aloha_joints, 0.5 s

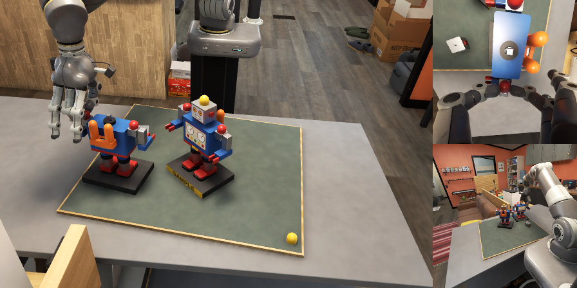R joints 24 52 -6 53 -21 89 -44, 703 -320 220, 0 0 -100, 98 -19 0, 16, tips 0 -21 157, 30 95 176, 0 19 160, -30 95 176. Torso joints 788. Base. Camera 1499 43 752, -80 -1 -60, -4 100 5
[0.413, 0.910, -0.108, 0.929, -0.369, 1.554, -0.771, 0.11, 0.000, -0.021, 0.157, 0.030, 0.095, 0.176, 0.000, 0.019, 0.160, -0.030, 0.095, 0.176, 0.788, 0.000, 0.000, 0.000]

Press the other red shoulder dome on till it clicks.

[0.412, 0.902, -0.110, 0.927, -0.376, 1.574, -0.780, 0.00, 0.000, -0.002, 0.146, 0.030, 0.094, 0.176, 0.000, -0.012, 0.140, -0.030, 0.095, 0.176, 0.788, 0.000, 0.000, 0.000]
